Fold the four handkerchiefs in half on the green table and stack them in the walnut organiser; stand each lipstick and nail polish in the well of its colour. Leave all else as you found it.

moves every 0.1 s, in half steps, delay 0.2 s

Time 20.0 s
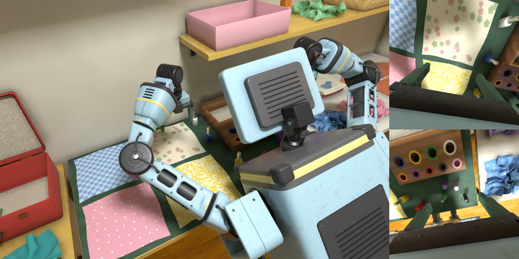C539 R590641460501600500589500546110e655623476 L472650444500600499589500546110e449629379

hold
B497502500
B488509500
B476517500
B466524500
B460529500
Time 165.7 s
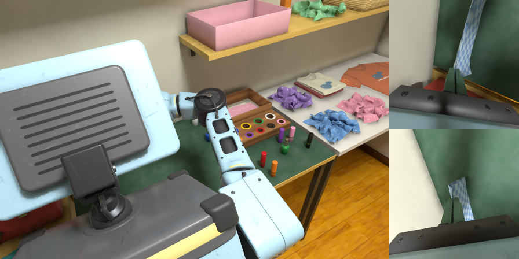C539 R419661437480589541540546420002e507604409 L380661418480589541540545420002e350617330

R510514483505500502500 L507514484505500502500
R509524480504500500500 L509524480504500502500e488508488
R510528478504500502500e506502501 L510528478504500502500e490506489
R513526477 L513526477
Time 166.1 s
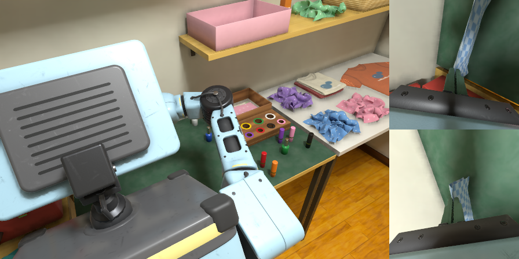C539 R421662434477586546538552423002e510605409 L382662415477586546538551423002e347618327

R513522475502500501500 L513524475502500501500
R512524473 L512524473502500501500
R513524471502500501500 L513524471
R515524472 L515524472
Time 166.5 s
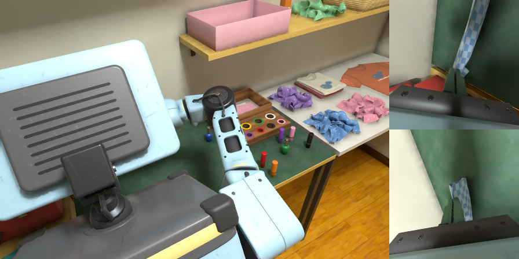C539 R423667428476585548537553424002e512606409 L384667409477584548538553424002e345620325

R515524472 L515524472
R514526474 L515526472
R512528473 L512528473
R512528473 L512528473
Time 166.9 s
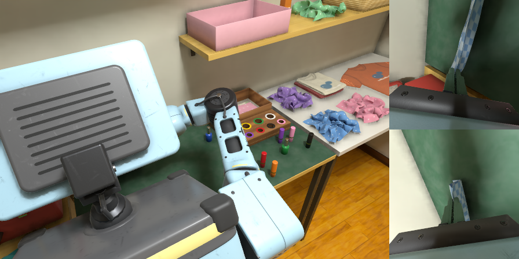C539 R427672422476584548537554425002e513608410 L387672403477584548537554424002e344623323

R512528475 L512528475
R513528477 L513528477
R512528479 L512528479
R509526480 L511526481e502506501
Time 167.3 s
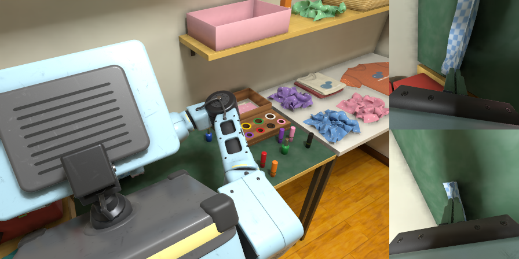C539 R429678417476584548537554425002e514610410 L390678398477584548538554424002e343626322

R507522484498500499500 L507522484498500499500
R506518487 L505516489
R503512493498500499500e500496500 L504512491
R502506495e498494499 L502508495
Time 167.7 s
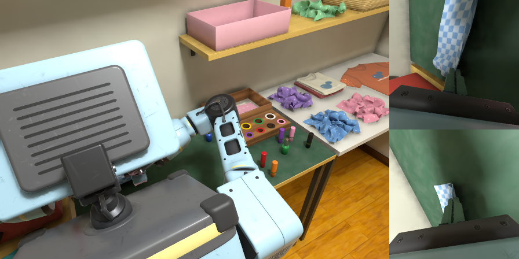C539 R431683412476585548537553424002e514614411 L392683393477585548538553424002e343628322

R501502498
hold
hold
hold
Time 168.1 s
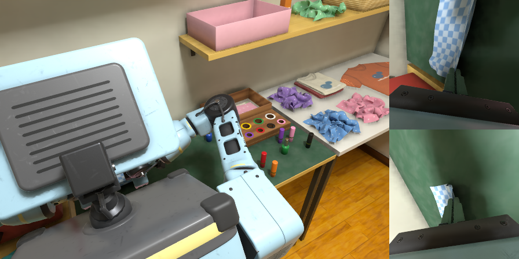C539 R432685411476585547538553424002e513613411 L393685392477585548538553424002e343628322

R498492504502500501500 L498492504e500502504
R497482507504500502500 L497482507501500503500e498498504
R494468513505500502500 L494468513505500504500
R489450519509500504500 L491450520509500504500
